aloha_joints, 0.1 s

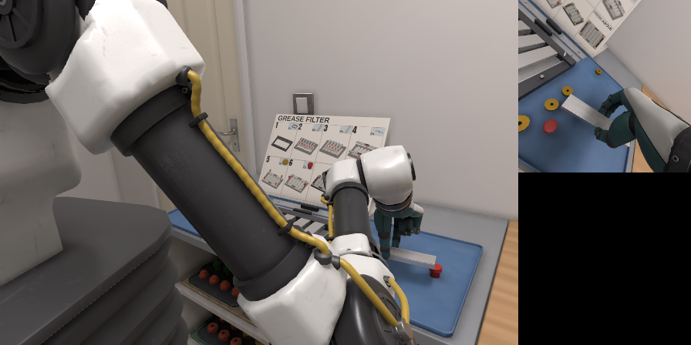R joints -2 35 108 21 -68 23, 442 -405 920, 0 -1 -100, 98 -20 0, 25, tips 15 26 124, 24 67 125, 7 67 125, -10 41 57, -22 41 52. Torso joints 441. Base. Camera -191 -405 1284, 88 37 -30, 37 -93 -7
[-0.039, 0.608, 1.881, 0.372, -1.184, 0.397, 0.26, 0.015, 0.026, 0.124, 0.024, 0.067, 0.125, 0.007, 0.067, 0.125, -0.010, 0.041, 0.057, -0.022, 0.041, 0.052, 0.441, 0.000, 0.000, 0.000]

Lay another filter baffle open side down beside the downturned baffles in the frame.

[0.036, 0.501, 1.891, 0.410, -1.248, 0.161, 0.11, 0.016, 0.039, 0.121, 0.022, 0.059, 0.123, 0.006, 0.060, 0.123, -0.010, 0.041, 0.057, -0.021, 0.041, 0.052, 0.441, 0.000, 0.000, 0.000]
